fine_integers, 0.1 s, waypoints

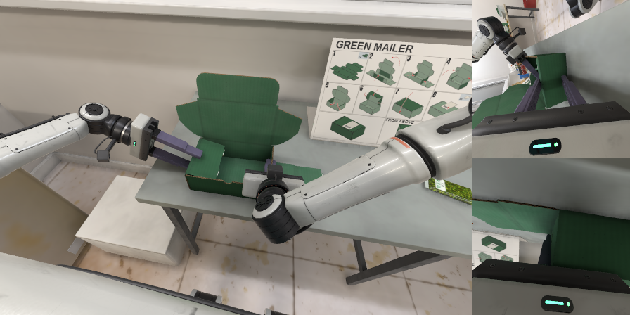R 503 -9 25, 85 4 -52, -5 100 0, 3. L 452 203 51, 4 -90 -44, -4 44 -90, 55. Base. Head 12 50. Camera 145 16 464, 63 13 -76, 21 -98 0
50278,-946,2472,-522,21165,301,261,45199,20269,5075,-810,26531,-16550,5528,0,0,0,2110,8713

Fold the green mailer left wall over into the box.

50284,-937,2484,-453,21153,526,16,45059,19012,5675,-754,29701,-10180,5445,0,7,0,2150,8695
